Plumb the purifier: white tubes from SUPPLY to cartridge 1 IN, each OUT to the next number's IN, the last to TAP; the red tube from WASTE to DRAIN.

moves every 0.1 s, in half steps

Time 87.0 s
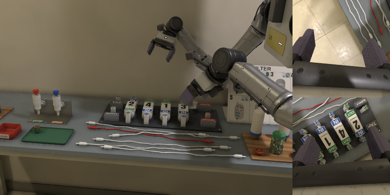C522 R516595612456576451414480546094e595614613 L538596483456580540571504570094e601579398

hold
R500496500 L500496500
R500488500e500488500 L500488500e500488500
R500476500e502474500 L500476500e500474500
R500466500e502464500 L500464500e502464500
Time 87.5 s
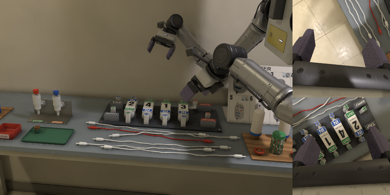C522 R516591612456575451414480546094e594611613 L538592483456580540571504570094e601576398

R500456500e498458500 L500456500e498458500
R500446500e494454501 L500448500e496454500
R500448500e494454501 L500450500e496456500
R500456500e498458500 L500456500e498458500
R500464500e502462500 L500462500e500460500
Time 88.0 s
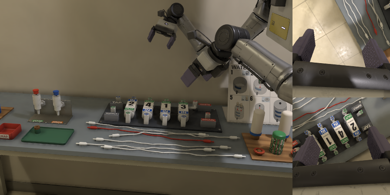C522 R516578612456575451414480546094e593599613 L538579483456580540571505570094e600564398

R500462500e502460500 L500462500e500460500
R500460500e500460500 L500460500e500460500
R500462500e500460500 L500462500e502462500
R500462500e502460500 L500462500e502462500
R500458500e500458500 L500458500e500458500
